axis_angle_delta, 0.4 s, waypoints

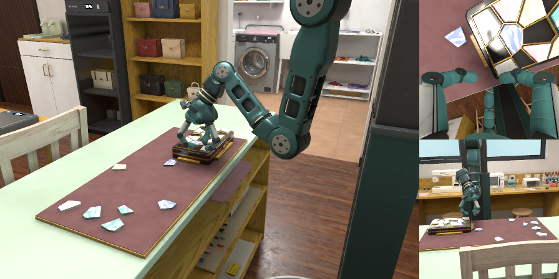R 390 -25 77, 1 -1 -100, -79 -61 -1, 41, tips 0 -30 137, 25 14 136, -25 14 136. Base. Camera -40 799 506, 40 -83 -40, -90 -44 0

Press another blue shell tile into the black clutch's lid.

position: -1.5 15.3 -0.6; rotation: 0.04 0.03 1.00 7.1; gripper: 4.7; thumb: 0.0 -0.1 -0.1; index: 0.3 0.2 0.0; middle: -0.3 0.2 0.0
base: 0.0 0.0 0.0
